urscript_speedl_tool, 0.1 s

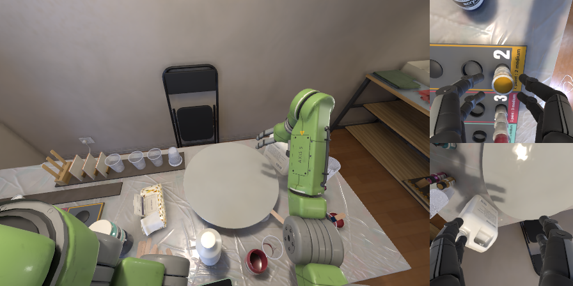R 243 481 414, 3 94 34, -99 -2 14, 126, tips 18 -74 147, 18 74 147, -18 74 147, -18 -74 147. L -557 663 18, -1 100 0, 16 0 -99, 59, tips 19 37 147, 18 -38 146, -18 -38 147, -18 38 147. Base. Camera 785, 0 75 66, 100 0 0

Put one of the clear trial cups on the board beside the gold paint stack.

speedl(in_tool([0.000, 0.000, 0.000, 0.00, 0.00, 0.00]), a=5) # right
rq_move(0) # right
set_thumb([0.000, 0.000, 0.000]) # right
set_index([0.000, 0.000, 0.000]) # right
set_middle([0.000, 0.000, 0.000]) # right
set_ring([0.000, 0.000, 0.000]) # right
speedl(in_tool([0.084, -0.151, -0.082, 0.00, 0.00, 0.00]), a=5) # left
rq_move(135) # left
set_thumb([0.000, 0.000, 0.000]) # left
set_index([0.000, 0.000, 0.000]) # left
set_middle([0.000, 0.000, 0.000]) # left
set_ring([0.000, 0.000, 0.000]) # left
set_base([0.000, 0.000, 0.00])
